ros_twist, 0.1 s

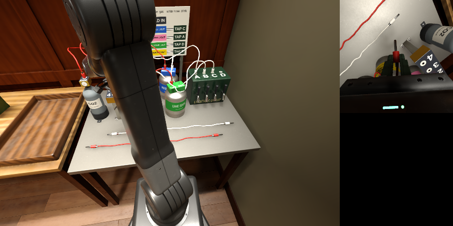R 479 226 225, 16 17 -97, 51 83 23, 14. Base. Head -2 45. Camera -88 -2 697, 71 -3 -71, -4 -100 0

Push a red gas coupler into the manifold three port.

twist: {linear: {x: 0.072, y: -0.039, z: 0.110}, angular: {x: -0.25, y: -0.51, z: 0.31}}
gripper: {position: 0.000}
cmd_vel: {linear: {x: 0.000, y: 0.000}, angular: {z: 0.00}}
head: {pan: 0.00, tilt: 0.00}
